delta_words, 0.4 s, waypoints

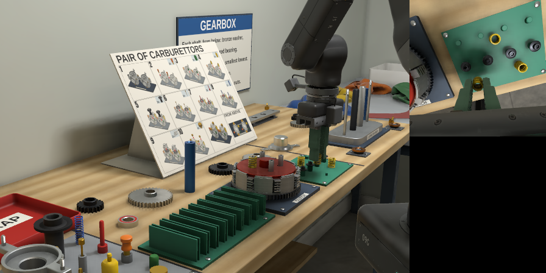R 254 343 1152, 0 100 0, 72 0 70, 17. Base. Camera 394, 0 26 97, 100 -1 0

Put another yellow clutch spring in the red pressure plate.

R left 60 up 50 near 60 cw 18 close 7 B500500501
